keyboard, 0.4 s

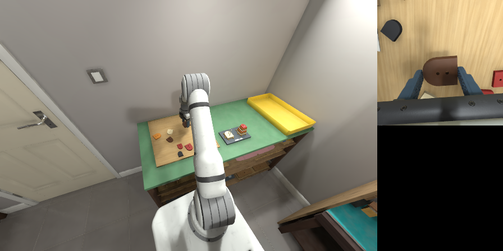R -23 690 715, 0 100 1, 51 1 -86, 61. Base. Head -25 45. Camera 1578, 0 71 71, 100 0 0

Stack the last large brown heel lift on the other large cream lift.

> d90 r14 s15 e3 x8
